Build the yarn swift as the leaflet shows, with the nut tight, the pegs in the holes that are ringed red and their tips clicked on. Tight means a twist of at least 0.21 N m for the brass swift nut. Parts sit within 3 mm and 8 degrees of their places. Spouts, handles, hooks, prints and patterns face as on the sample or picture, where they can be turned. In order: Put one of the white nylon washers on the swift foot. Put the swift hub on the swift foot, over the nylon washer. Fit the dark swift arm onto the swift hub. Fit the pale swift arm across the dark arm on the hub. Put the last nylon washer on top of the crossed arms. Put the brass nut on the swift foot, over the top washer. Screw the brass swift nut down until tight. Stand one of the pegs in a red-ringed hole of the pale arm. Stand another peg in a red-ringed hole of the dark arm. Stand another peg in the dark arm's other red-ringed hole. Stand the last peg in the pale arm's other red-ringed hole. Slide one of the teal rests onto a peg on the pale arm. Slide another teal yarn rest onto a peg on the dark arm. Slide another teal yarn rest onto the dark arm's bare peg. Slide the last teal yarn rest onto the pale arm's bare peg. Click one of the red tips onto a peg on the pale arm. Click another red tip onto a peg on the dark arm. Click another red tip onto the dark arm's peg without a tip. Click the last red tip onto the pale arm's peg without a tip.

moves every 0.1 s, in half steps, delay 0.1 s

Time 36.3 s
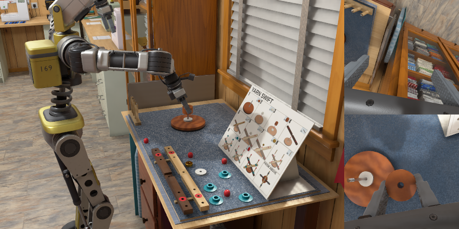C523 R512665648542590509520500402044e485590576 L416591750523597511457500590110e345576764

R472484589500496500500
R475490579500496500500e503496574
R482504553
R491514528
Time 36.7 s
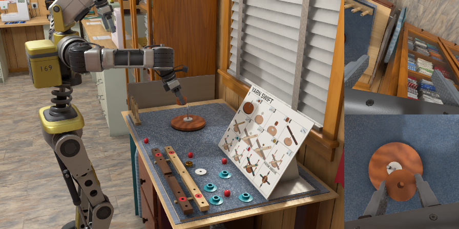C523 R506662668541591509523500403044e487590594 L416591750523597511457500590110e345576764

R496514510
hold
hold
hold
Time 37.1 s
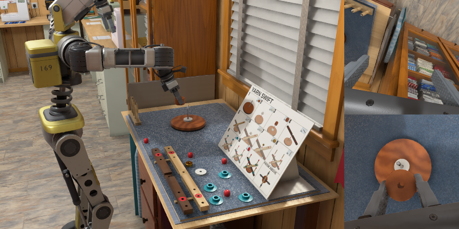C523 R505664672541591510523500403044e487592598 L416592750523597511457500591110e344576764

R516502503
R530504507
R536506510
R536506510
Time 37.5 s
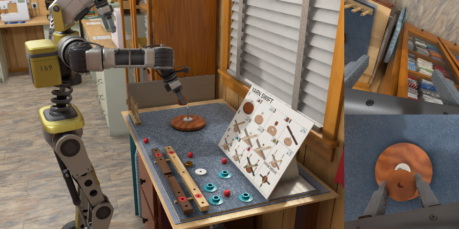C523 R509665672541591510523500403044e487592599 L416591750523597511457500590110e344576764

R528512507
R518516505
R508520502
R502520502
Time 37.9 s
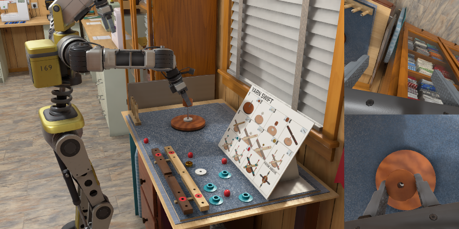C523 R514668674541591510523500403044e487594601 L416591750523597511457500590110e344576764

hold
R500504500
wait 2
R500506498
R502510500
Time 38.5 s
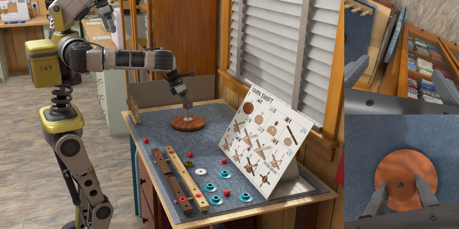C523 R514670674541591510523500403044e486596601 L416591750523597511457500590110e344576764

R502514500
R500514500
hold
hold
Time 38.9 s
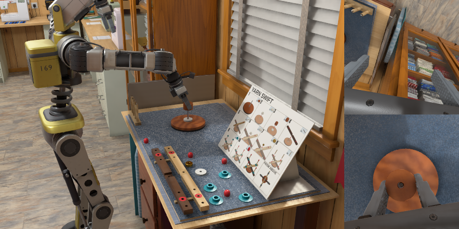C523 R514672674541590510523500403044e486597601 L416591750523597511457500590110e344576764

hold
R496504502
R494502502
R494502500
R498500496
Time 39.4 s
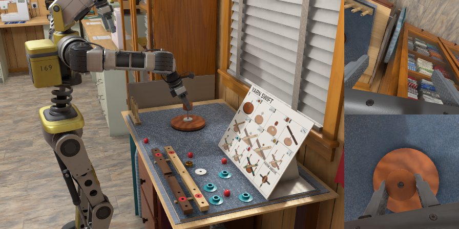C523 R514673674541590510523500403044e486597602 L416592750523597511457500590110e344576764

hold
R502500496
R504500498
hold
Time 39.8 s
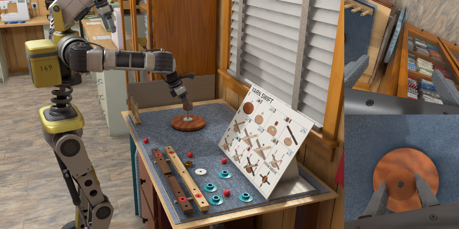C523 R514673674541591510523500403044e486597601 L416591750523597511457500590110e344576764

R504500502
R504500504
R500498504
R498498504
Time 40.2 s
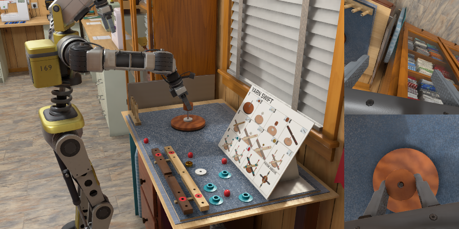C523 R514673674541591509523500403044e486597602 L416591750523597511457500591110e344576764

R496498504
R496500500
R498502500
R500504498
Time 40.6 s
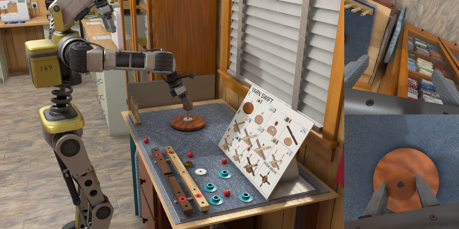C523 R514673674541591510523500403044e486597602 L416591750523597511457500591110e345576764

hold
hold
R502502500
hold
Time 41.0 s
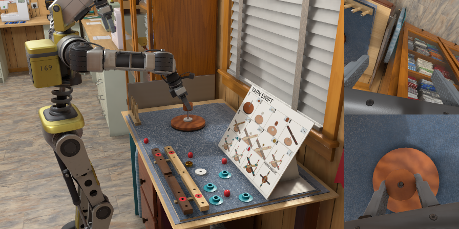C523 R514673674541591510523500403044e486597602 L416591750523597511457500590110e344576764

R500500500
hold
hold
R500514500
R500530500
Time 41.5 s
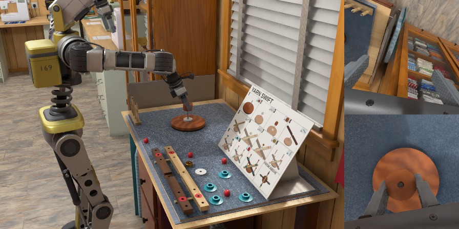C523 R514673674541591510523500403044e486598602 L416591750523597511457500590110e344576764

R500540500
R500542500e496516510
R500540500
R500534500
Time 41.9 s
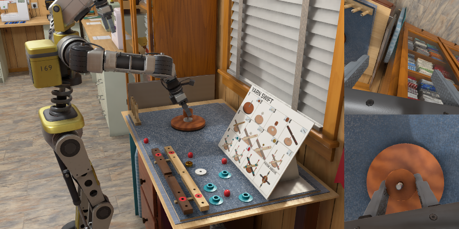C523 R514682674541591510523500403044e485601603 L416592750523597511457500590110e345576764

R500520500
hold
hold
R500500500500500500513
hold
